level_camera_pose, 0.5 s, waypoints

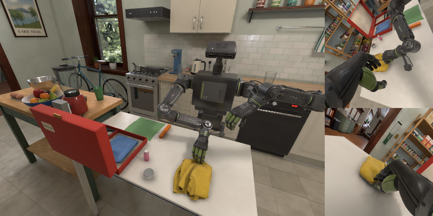R 226 642 601, -18 87 -46, -36 -49 -79, 0, tips 12 37 125, 22 51 126, 3 51 127, -13 47 122, -28 49 109. L 378 417 632, 0 100 0, 100 0 6, 46, tips 15 -16 124, 21 -77 125, 4 -78 125, -13 -78 122, -28 -80 109. Base. Camera 1469, 0 45 89, 100 -1 0
R557661400482587454464451421000t500500500i500500500m500500500r500500500l500500500 L595604408500600500600500506046t500500500i500500500m500500500r500500500l500500500 B500500500

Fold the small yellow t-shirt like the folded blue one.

R559661402483587454464451420000t509547471i496472485m503483490 L595604408499600500600501506046m500499499 B500500498
